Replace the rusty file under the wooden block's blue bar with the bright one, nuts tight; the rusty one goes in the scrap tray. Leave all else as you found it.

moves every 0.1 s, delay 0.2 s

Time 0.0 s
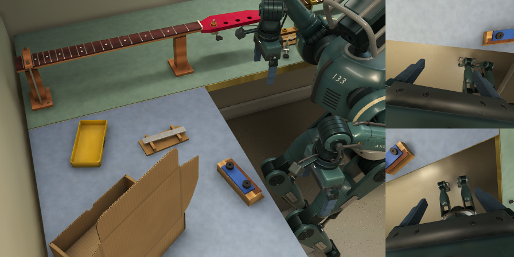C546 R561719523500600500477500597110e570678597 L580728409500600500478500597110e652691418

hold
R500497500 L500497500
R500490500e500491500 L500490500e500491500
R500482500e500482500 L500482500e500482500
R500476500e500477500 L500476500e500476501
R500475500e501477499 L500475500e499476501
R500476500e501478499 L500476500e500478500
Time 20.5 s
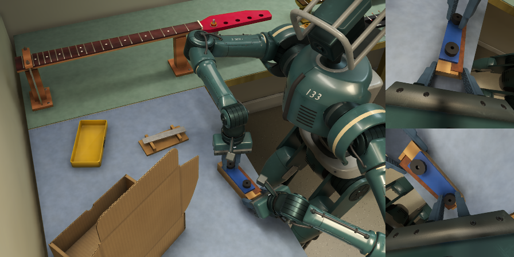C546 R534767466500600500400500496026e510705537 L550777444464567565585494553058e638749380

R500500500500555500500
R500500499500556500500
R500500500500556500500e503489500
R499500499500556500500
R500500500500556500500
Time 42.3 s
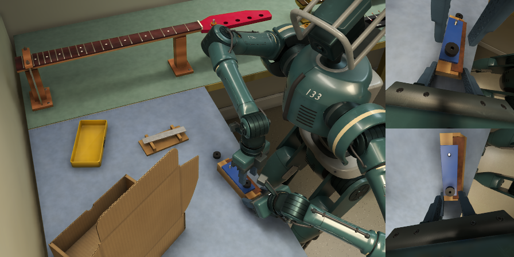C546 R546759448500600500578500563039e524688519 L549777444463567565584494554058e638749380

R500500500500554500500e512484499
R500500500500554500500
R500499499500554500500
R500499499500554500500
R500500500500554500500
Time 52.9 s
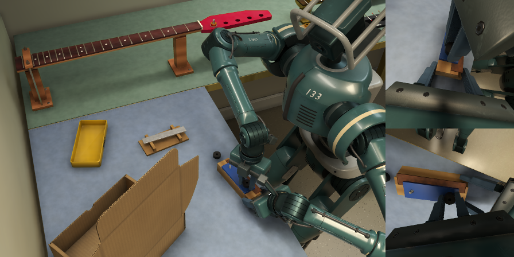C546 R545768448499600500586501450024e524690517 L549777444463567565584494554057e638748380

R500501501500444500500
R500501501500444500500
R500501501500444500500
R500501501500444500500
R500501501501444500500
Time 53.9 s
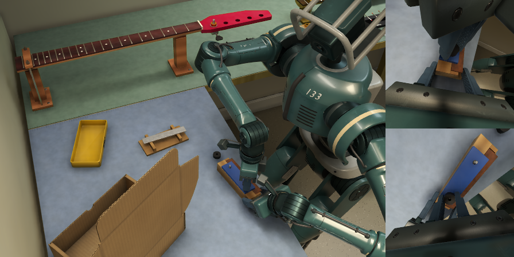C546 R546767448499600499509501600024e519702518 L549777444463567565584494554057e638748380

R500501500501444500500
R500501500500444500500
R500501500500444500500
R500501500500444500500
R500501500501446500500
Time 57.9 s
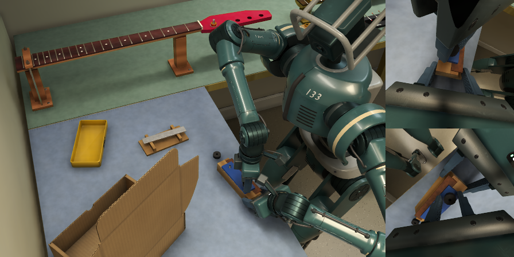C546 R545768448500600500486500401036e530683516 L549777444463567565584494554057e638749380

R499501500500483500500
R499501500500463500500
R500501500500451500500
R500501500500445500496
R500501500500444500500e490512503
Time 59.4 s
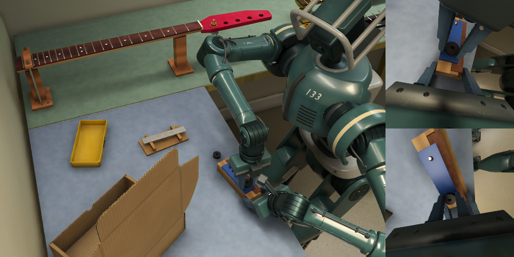C546 R545767448499600500593501537025e521697518 L549777444463567565584494554057e638749380

R500502500500445500500
R500502500501444500500
R500502500501445500500
R501502501500445500500
R501502501500444500500
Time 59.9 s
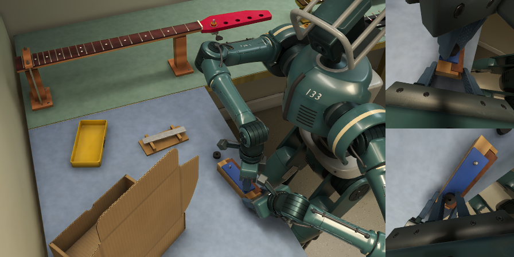C546 R545767448499600500508500600025e519702518 L549777444463567565584494554057e638749380

R501502501501444500500
R501502501501445499500
R501502501501445499500
R500502501501444500500e499505500
R500502501501445500500
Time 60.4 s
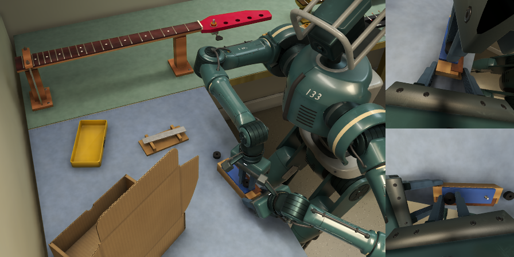C546 R545767448500600499421500561025e517707518 L549777444463567565584494554057e638749380

R500502501501456500500
R500502501500467500500
R500502501500482500500
hold
hold
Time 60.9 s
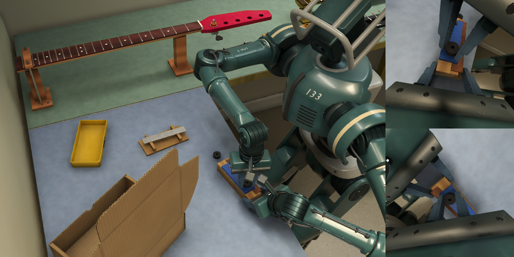C546 R545767448500600499401500487025e517709518 L549777444463567565584494554057e638749380

R500502501501511500510
R500502501501524500500
R500501500500539500500
R500500500500550500500
R500500500500555500500e502491500
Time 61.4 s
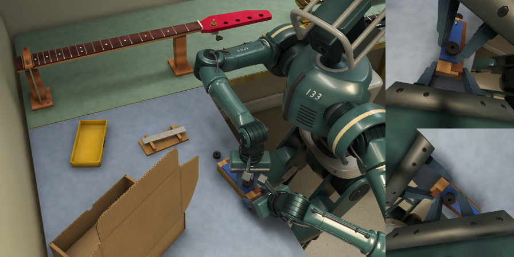C546 R545767448500600500400500507035e517709518 L549777444463567565584494554057e638749380

R500500499500555500500
R500500499500555500500
R500500500500556500500
R500500500500556500500
R500500500500555500500
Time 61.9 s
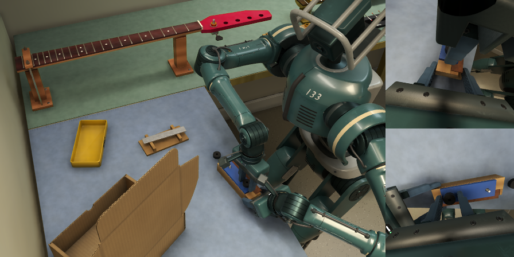C546 R545767448500600500451500587035e518706518 L549777444463567565584494554057e638749380

R500500499500555500500
R500500499499555500500e503489500
R500500500499556500500
R499500500500555500500
R499500500500556500500
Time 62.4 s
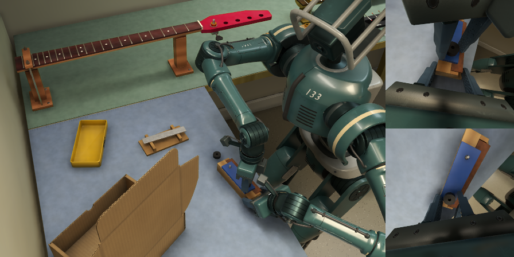C546 R546767448500600500538500592035e519701518 L549777444463567565584494554057e638749380

R500500500500556500500
R500500500500556500500e505487500
R500500500500555500500
R500499499500555500500
R500500500500555500500
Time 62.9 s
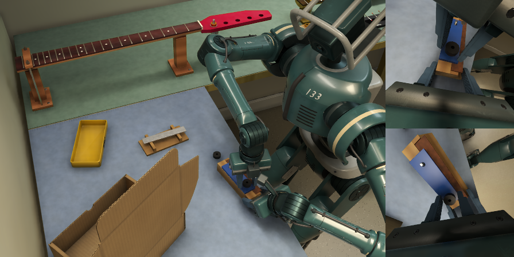C546 R546768449500600500599500517035e521696518 L549777444463567565584494554057e638749380

R499500500500556500500
R500500500499556500500e509485499
R500500499500556500500
R500500499500555500500
R500500499500555500500
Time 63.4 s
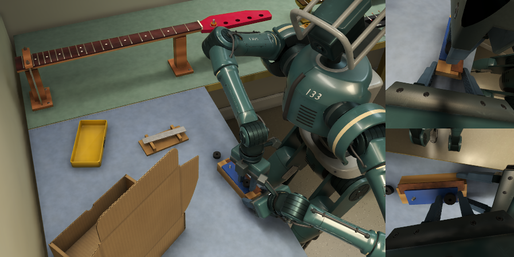C546 R546767449500600500559500419035e525689517 L549777444463567565584494554057e638749380

R500500500500554500500
R500500500500544499500
R500500500500530499486
R499500500500506500500
R500500500500483500500
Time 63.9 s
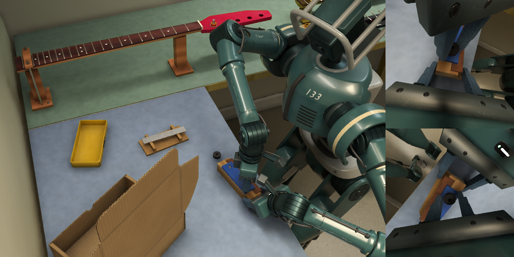C546 R546767448500600500474500403035e530683516 L549777444463567565584494554057e638749380

R500500500500463500500
R500500500500451500500
R500500500500446500500
R500500500500445500500
R500501500500444500500
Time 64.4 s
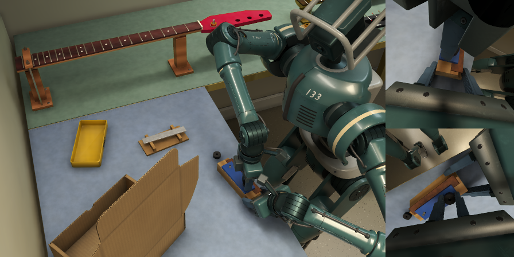C546 R545767448500600500524500403024e528685516 L549777444463567565584494554057e638749380

R500501500500444500500e492511503
R500501500500445500500
R500501500500445500500
R500501500500444499500
R500501501500444499500
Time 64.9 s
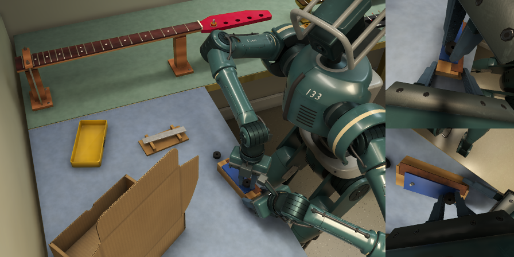C546 R545767448499600500595501468024e523692517 L549777444463567565584494554057e638749380

R500501501500444499500
R500501501500445500500
R500501501500445500500
R500501501500444499500e497508500
R500501501501444499500
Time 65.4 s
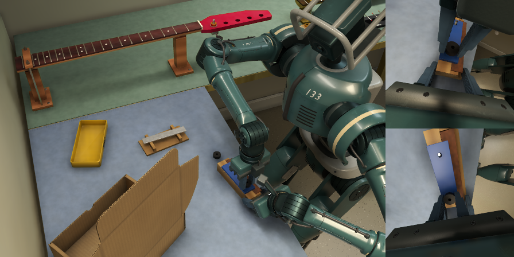C546 R545767448499600500578501563024e520699518 L549777444463567565584494554057e638749380

R500501501500444500500
R500501501500445500500
R500501501501444500500
R500501500501444500500
R500501500501445500500
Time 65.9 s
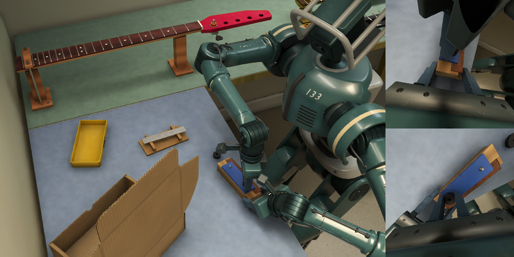C546 R545767448499600499498501600024e518703519 L549777444463567565584494554057e638749380

R500501500500444500500
R500501500500445500500
R500501500501445500500
R500501500501446500500
R500501500500455500500
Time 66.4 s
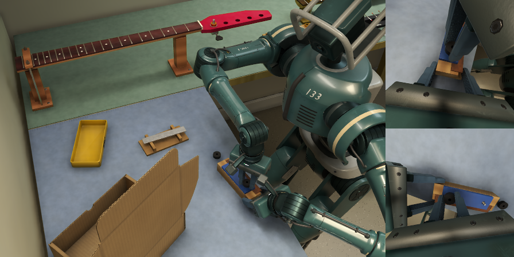C546 R545767448500600499410500543024e517708519 L549777444463567565584494554057e638749380

R500501500500467500500
R500501500500483500500
R500501500500494500500
hold
hold
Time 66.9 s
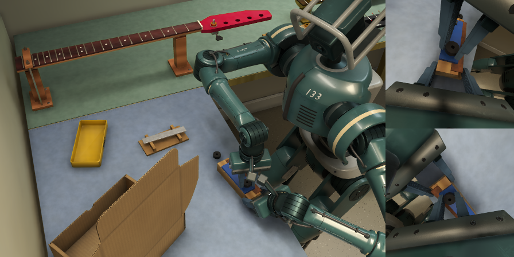C546 R545767448500600499401500485024e517710518 L549777444463567565584494554057e638749380

R500501500500511500512
R500501500500524500500e501494500
R500501500500539500500
R500500500500550500500
R500500500500555499500
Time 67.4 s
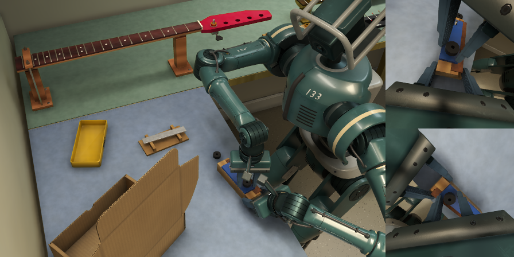C546 R545767448500600500400500500034e517709518 L549777444463567565584494554057e638749380

R500500499500555499500
R500500499500556500500
R500500500500556500500
R500500500500556500500e503490499
R499500500500555500500
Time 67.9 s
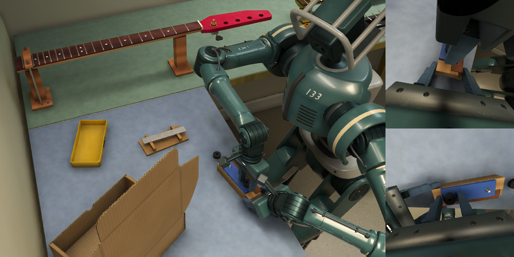C546 R545767448500600500442500582036e518706518 L549777444463567565584494554057e638748380

R500500500500555500500
R500500500500555500500
R500500500500556500500
R500500499500556500500
R500500499500556500500e504488500
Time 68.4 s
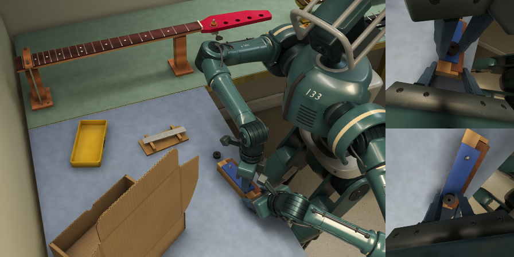C546 R546767448500600500547500588036e519702518 L549777444463567565584494554057e638749380

R500500500500556500500
R499500500500556500500
R500500500500556500500
R500500499499555500500
R500500500500555500500
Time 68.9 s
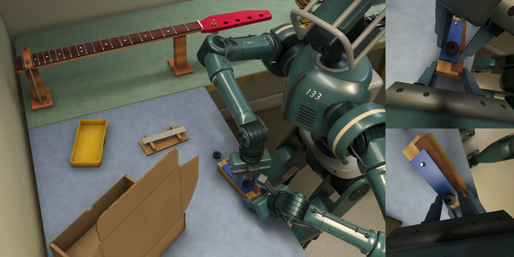C546 R545767448500600500600500507036e521696518 L549777444463567565584494554057e638748380

R500500500500555500500e508485499
R500500500500556500500
R500500500500556500500
R499500499500556500500
R499499499500555500500
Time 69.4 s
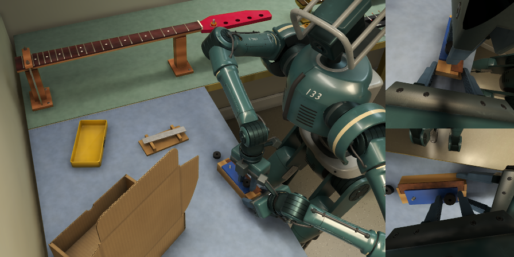C546 R546767448500600500559500420036e524689517 L549777444463567565584494554057e638748380

R500499500500553500500
R500500500500544500500
R500500500500531500486
R500500499500507500500
R500501500500483500500
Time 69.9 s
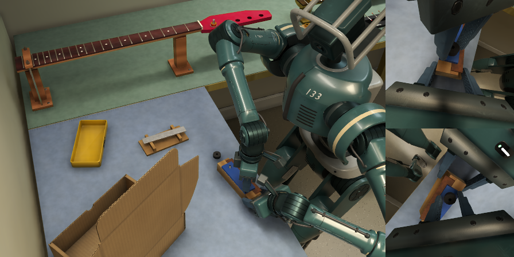C546 R545767448500600500480500402036e529683516 L549777444463567565584494554057e638748380

R500501500500463499500
R500501500500450500500
R500501500500445500496
R500501500500444500500
R500501500500444500500e492512502
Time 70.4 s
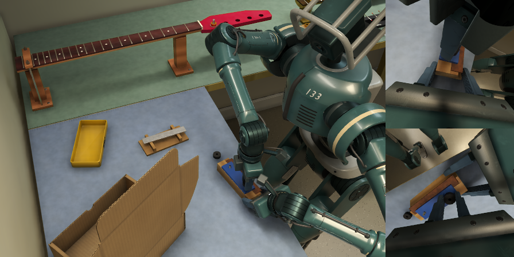C546 R545767448500600500514500401025e527686517 L549777444463567565584494554057e638748380

R500501500500444500500
R500501500500444500500
R500501500500444500500
R500502501500445500500
R500502501500445499500
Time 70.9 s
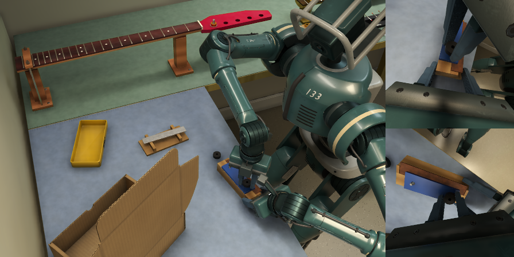C546 R545767448499600500595501469025e523692518 L549777444463567565584494554057e638748380

R500502501501445500500
R500502501501444500500
R500502501500444500500
R500502501500444499500
R500502500501445500500e498507500
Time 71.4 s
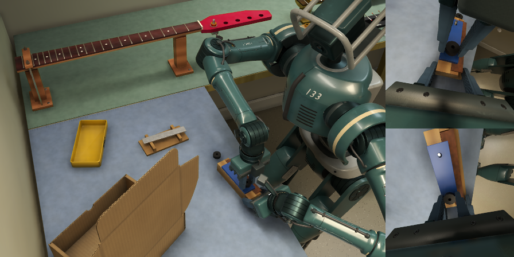C546 R545767448499600500577501563025e520699518 L549777444463567565584494554057e638748380

R500502500501444500500
R500502500500444500500
R500502500500444500500
R500502500500444500500
R500502500501444500500
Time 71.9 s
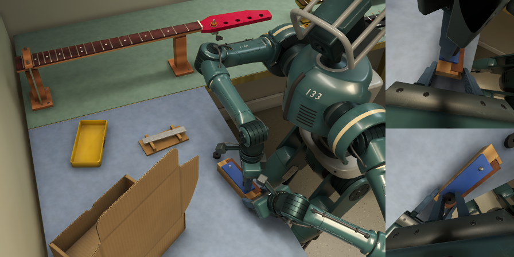C546 R545767448500600500498500600025e518703518 L549777444463567565584494554057e638749380

R500502501501444500500
R500502500500445500500
R500502500500445500500
R500502500500446500500
R500502500500455500500
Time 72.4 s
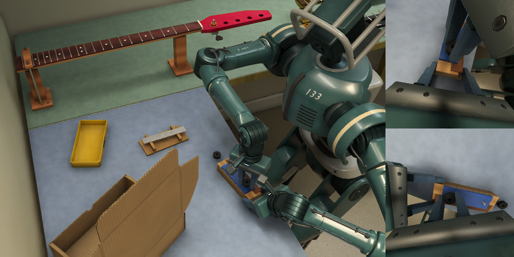C546 R545767448500600500410500543025e517708518 L549777444463567565584494554057e638748380

R500501500500467500500
R500499500500482500500
R500497500
R500497500
R500498500
